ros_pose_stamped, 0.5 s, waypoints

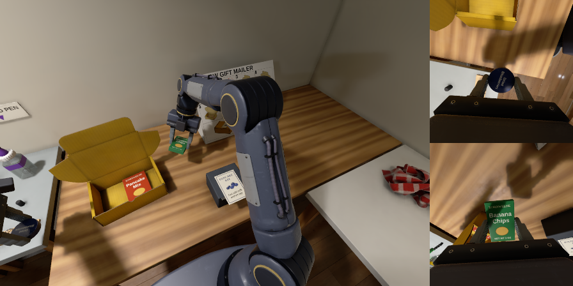R 540 -120 117, -12 33 -94, -60 -78 -20, 56. L 404 346 131, 1 -14 -99, -99 -11 0, 56. Base. Camera 45 -34 634, 62 -29 -73, -43 -90 0
right_pose: {position: {x: 0.5396, y: -0.1198, z: 0.1169}, orientation: {x: -0.936, y: 0.302, z: 0.109, w: 0.143}}
right_gripper: {position: 0.0562}
left_pose: {position: {x: 0.4036, y: 0.3464, z: 0.1314}, orientation: {x: 0.743, y: -0.665, z: 0.051, w: 0.047}}
left_gripper: {position: 0.0561}
base: {forward: 0.0000, left: 0.0000, turn_left: 0.000}

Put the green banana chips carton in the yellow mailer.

right_pose: {position: {x: 0.4596, y: -0.0317, z: 0.1230}, orientation: {x: -0.999, y: 0.029, z: 0.027, w: 0.034}}
right_gripper: {position: 0.0517}
left_pose: {position: {x: 0.4035, y: 0.3469, z: 0.1314}, orientation: {x: 0.743, y: -0.665, z: 0.052, w: 0.047}}
left_gripper: {position: 0.0525}
